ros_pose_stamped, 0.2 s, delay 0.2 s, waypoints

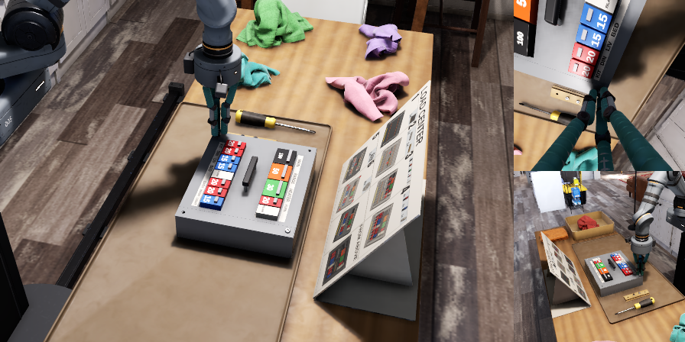R 507 235 930, 0 0 -100, -46 -89 0, 9. Base. Camera 836 -934 1837, -15 75 -65, 97 22 3
pose: {position: {x: 0.5069, y: 0.2347, z: 0.9298}, orientation: {x: 0.972, y: -0.237, z: 0.001, w: 0.001}}
gripper: {position: 0.0095}
base: {forward: 0.0000, left: 0.0000, turn_left: 0.000}

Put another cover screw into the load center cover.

pose: {position: {x: 0.5072, y: 0.2348, z: 0.9226}, orientation: {x: 0.972, y: -0.237, z: 0.002, w: 0.000}}
gripper: {position: 0.0061}
base: {forward: 0.0000, left: 0.0007, turn_left: 0.000}
